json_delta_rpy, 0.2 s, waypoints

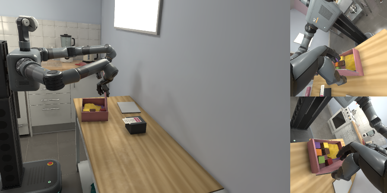R 540 -233 1010, 26 15 -95, -50 87 0, 48, tips 17 14 123, 26 79 125, 6 79 125, -15 79 121. L 591 89 1052, 10 -29 -95, 93 36 -1, 61, tips 16 -8 124, 27 -85 125, 6 -85 124, -16 -87 121. Base. Camera 254 -1597 1478, 38 87 -32, 92 -37 9

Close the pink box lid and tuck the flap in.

{"right": {"position": {"x": -0.4, "y": 0.3, "z": -0.2}, "rotation": {"roll": 0.0, "pitch": 0.0, "yaw": -0.1}, "grip": 0.49, "thumb": {"thumb_x": 0.9, "thumb_y": 0.5, "thumb_z": 0.5}, "index": {"index_x": -0.2, "index_y": 0.2, "index_z": 0.0}, "ring": {"ring_x": 0.0, "ring_y": 0.2, "ring_z": -0.1}}, "left": {"position": {"x": -4.0, "y": -3.3, "z": -7.8}, "rotation": {"roll": 0.0, "pitch": 0.0, "yaw": -0.5}, "grip": 0.62, "thumb": {"thumb_x": 0.1, "thumb_y": -0.5, "thumb_z": 0.0}, "index": {"index_x": -0.1, "index_y": 0.8, "index_z": -1.0}, "middle": {"middle_x": 0.0, "middle_y": 1.2, "middle_z": 0.0}, "ring": {"ring_x": 0.0, "ring_y": 2.5, "ring_z": 0.0}}, "base": {"forward": -0.2, "left": 0.0, "turn_left": 0.0}}
